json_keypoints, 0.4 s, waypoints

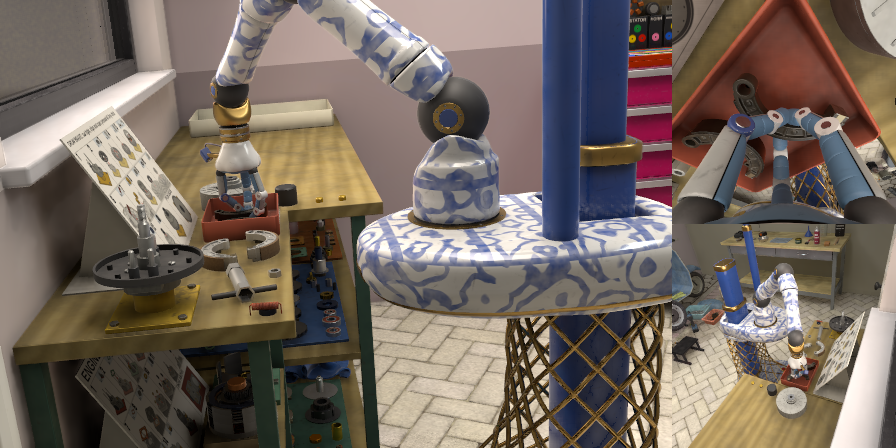R 426 -321 822, -1 0 -100, -95 -32 1, 9, tips 0 0 144, 1 8 147, -28 11 146. Camera 325 1209 1225, -5 -96 -28, -99 8 -7
{"arm": {"points": [426.5, -320.9, 942.4, 439.7, -316.6, 822.3, 411.8, -326.1, 822.5], "thumb": [0.0, -0.2, 143.9], "index": [1.3, 7.7, 146.6], "middle": [-28.3, 10.6, 145.7]}}

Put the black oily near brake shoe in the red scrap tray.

{"arm": {"points": [426.6, -320.9, 942.2, 439.6, -316.8, 822.1, 412.1, -326.1, 822.3], "thumb": [0.0, -8.0, 146.1], "index": [6.9, 4.5, 146.5], "middle": [-38.5, 17.1, 145.7]}}
